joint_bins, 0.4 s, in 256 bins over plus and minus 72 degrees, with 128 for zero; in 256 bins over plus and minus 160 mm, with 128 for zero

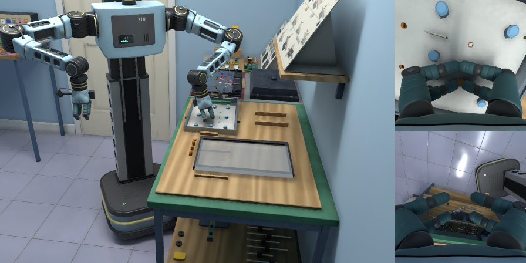R joints 84 76 -101 125 -102 77 65, 371 -290 111, -1 -1 -100, -97 26 0, 28, tips 19 -22 109, 19 22 109, -19 23 109, -19 -23 109. L joints 63 55 -94 113 -126 84 49, 401 258 21, 7 26 -96, 96 -26 0, 0, tips 19 6 108, 19 -7 108, -19 -10 107, -19 10 108. Torso joints 734. Base. Camera 1775 -388 777, -81 35 -47, 38 92 2

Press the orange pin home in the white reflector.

128 128 128 127 128 128 128 65 128 128 128 128 128 128 128 128 128 128 128 128 128 128 128 128 128 129 128 0 128 128 129 128 129 127 128 127 129 128 129 129 128 128 128 128
